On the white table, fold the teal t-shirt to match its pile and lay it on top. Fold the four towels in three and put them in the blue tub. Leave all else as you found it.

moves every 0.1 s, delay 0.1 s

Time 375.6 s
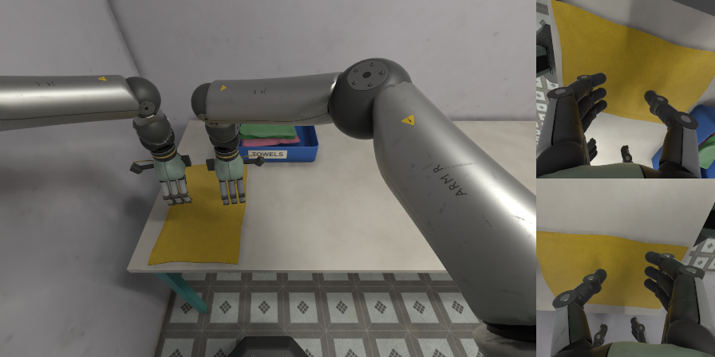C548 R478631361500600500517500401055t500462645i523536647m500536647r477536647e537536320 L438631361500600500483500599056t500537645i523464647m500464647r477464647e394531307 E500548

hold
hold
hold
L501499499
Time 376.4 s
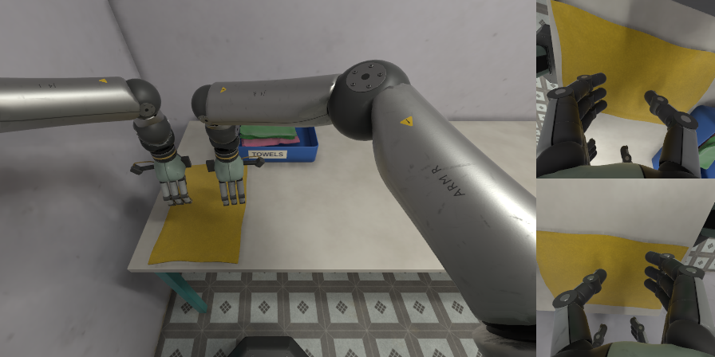C548 R477634361500600500517500401055t500462645i523536647m500536647r477536647e535539321 L438634362500600500483500599056t500537645i523464647m500464647r477464647e395534308 E500548

R497524502 L497524501
R498526501 L497525502
R498527501 L497527501
R498527501 L498527501
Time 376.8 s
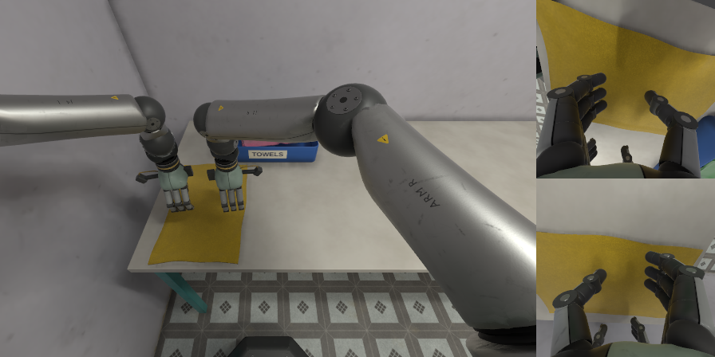C548 R476645362500600500517500401055t500462645i523536647m500536647r477536647e531547320 L436645363500600500483500599056t500537645i523464647m500464647r477464647e396540310 E500548

R499526500 L498526501
R500525500 L499525500
R499522499 L500522499
R500518499 L500518499
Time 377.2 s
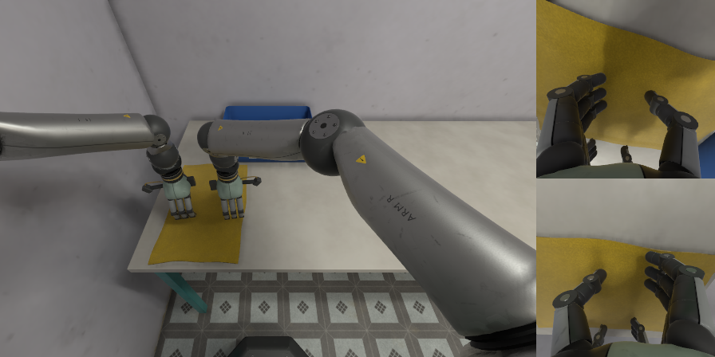C548 R475657363500600500517500401055t500462645i523536647m500536647r477536647e527555318 L435657363500600500483500599056t500537645i523464647m500464647r477464647e397547312 E500548

R504512498 L504512499e507506505
R511505498e509509503 L510505499
R517500499m500501500r500501500 L516500499i500499500
R521501499 L520501499r500499500
